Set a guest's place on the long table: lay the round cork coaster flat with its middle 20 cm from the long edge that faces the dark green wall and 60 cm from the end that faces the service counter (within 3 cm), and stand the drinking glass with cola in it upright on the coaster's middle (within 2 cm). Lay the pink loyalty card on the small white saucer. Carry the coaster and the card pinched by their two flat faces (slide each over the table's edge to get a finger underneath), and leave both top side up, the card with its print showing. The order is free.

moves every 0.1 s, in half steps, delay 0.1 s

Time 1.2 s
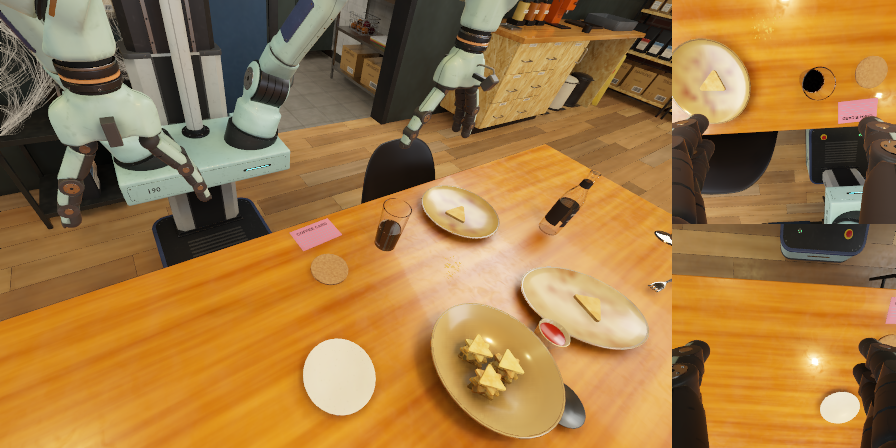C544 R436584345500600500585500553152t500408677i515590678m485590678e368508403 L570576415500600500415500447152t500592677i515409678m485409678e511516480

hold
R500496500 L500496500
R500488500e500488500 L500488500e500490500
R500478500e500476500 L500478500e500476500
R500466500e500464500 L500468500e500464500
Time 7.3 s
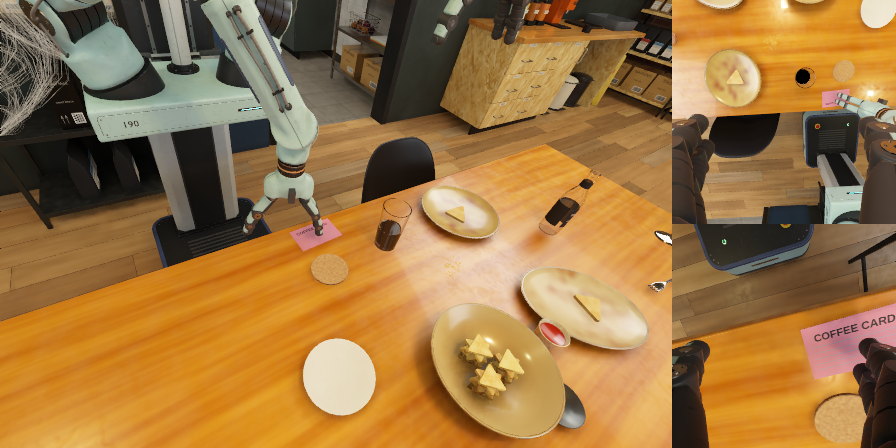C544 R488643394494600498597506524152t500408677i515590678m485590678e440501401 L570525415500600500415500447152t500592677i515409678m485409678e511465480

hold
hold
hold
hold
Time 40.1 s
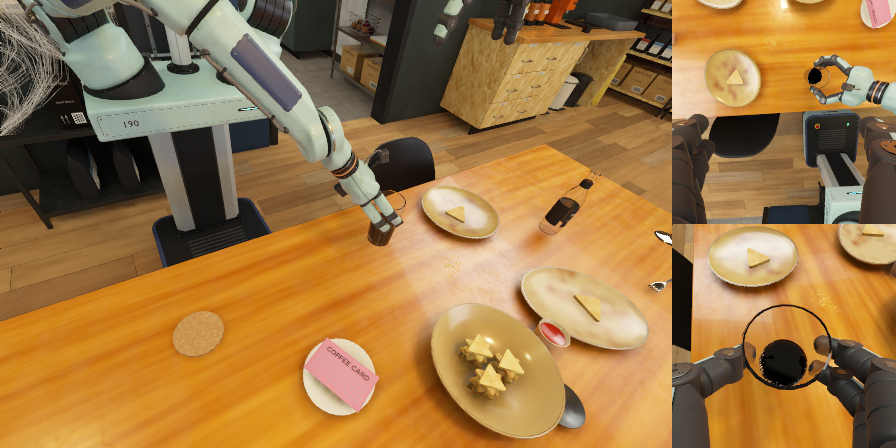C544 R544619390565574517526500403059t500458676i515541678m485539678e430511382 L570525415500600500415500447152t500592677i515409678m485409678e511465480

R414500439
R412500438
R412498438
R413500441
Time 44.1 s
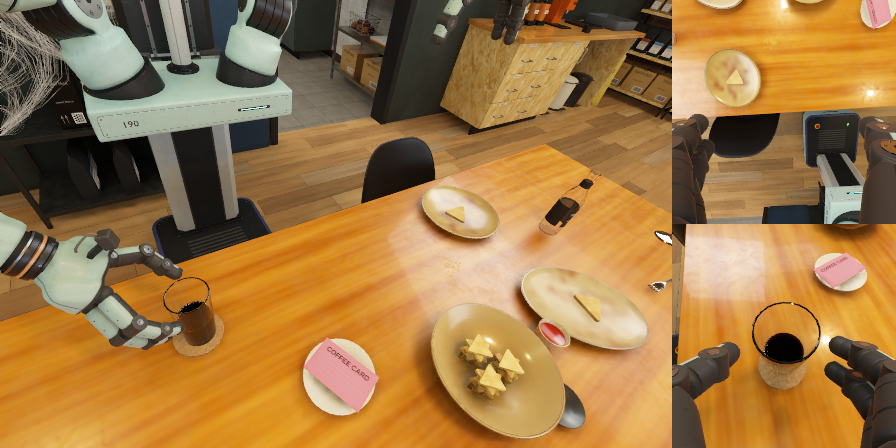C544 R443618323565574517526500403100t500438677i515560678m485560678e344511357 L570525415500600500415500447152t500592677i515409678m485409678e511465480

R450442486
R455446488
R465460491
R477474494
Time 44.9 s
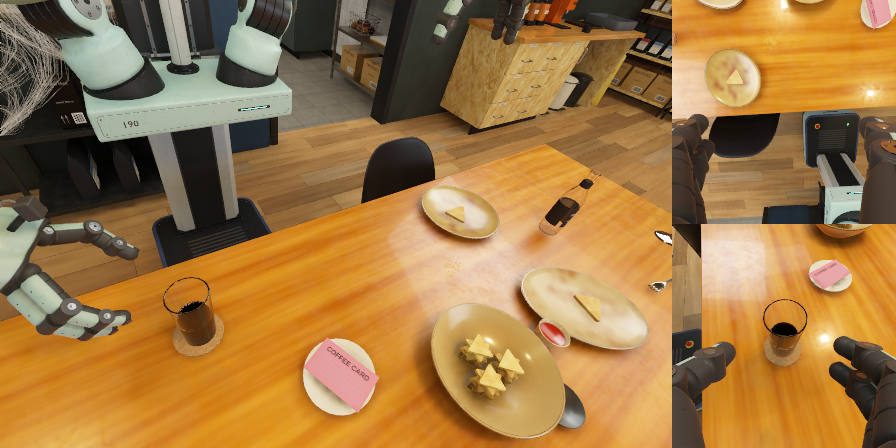C544 R432605320565574518526500403104t500436677i515562678m485562678e338503362 L570525415500600500415500447152t500592677i515409678m485409678e511465480

hold
hold
hold
hold
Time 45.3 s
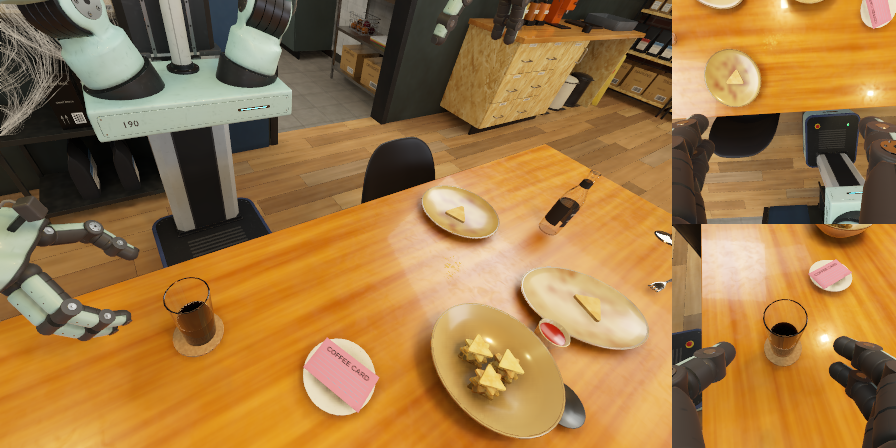C544 R432605320565574518526500403104t500436677i515562678m485562678e338503362 L570525415500600500415500447152t500592677i515409678m485409678e511465480

hold
hold
hold
hold
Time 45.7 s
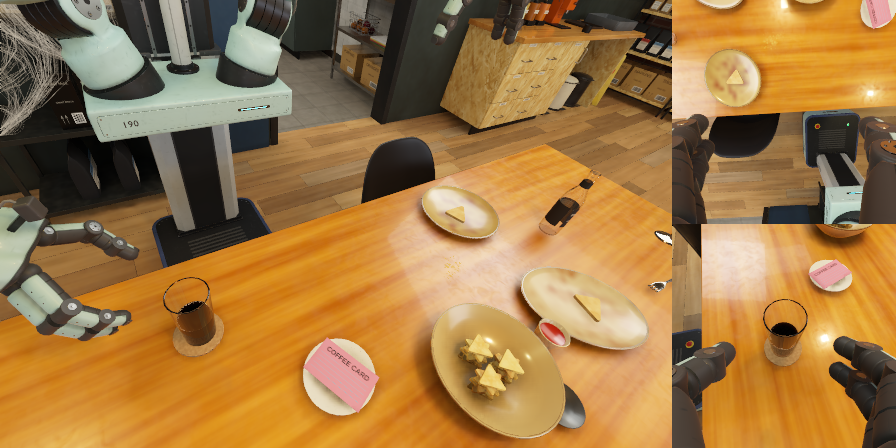C544 R432605320565574518526500403104t500436677i515562678m485562678e338503362 L570525415500600500415500447152t500592677i515409678m485409678e511465480

hold
hold
hold
hold
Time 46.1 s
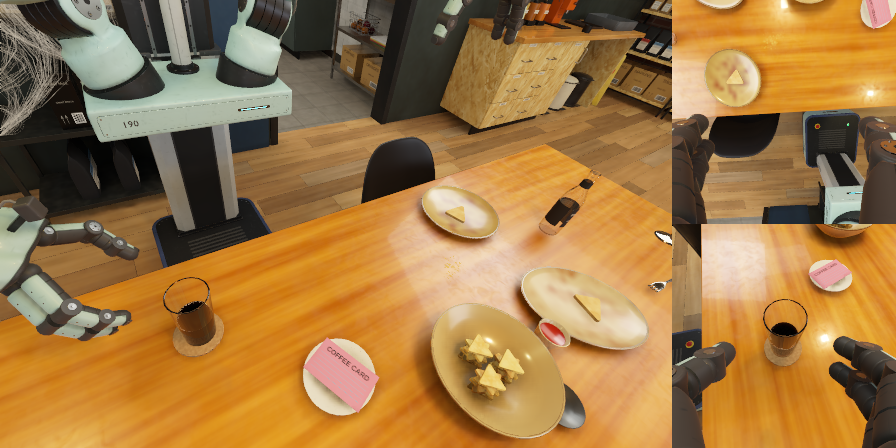C544 R432605320565574518526500403104t500436677i515562678m485562678e338503362 L570525415500600500415500447152t500592677i515409678m485409678e511465480

hold
hold
hold
hold
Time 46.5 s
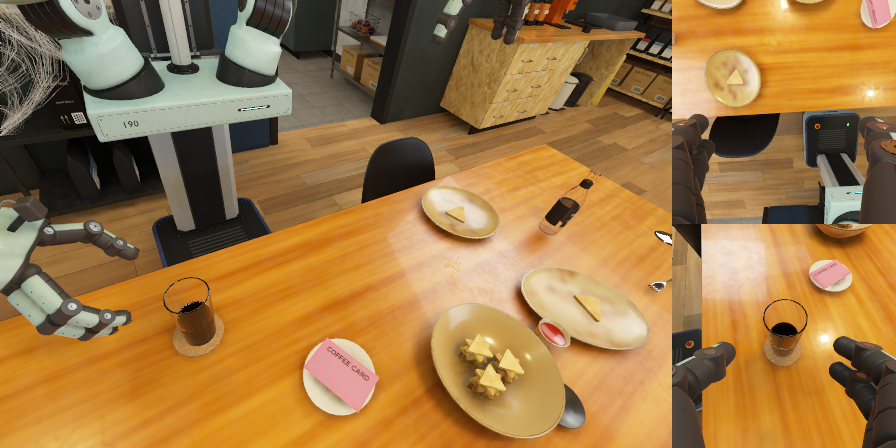C544 R432605320565574518526500403104t500436677i515562678m485562678e338503362 L570525415500600500415500447152t500592677i515409678m485409678e511465480

done
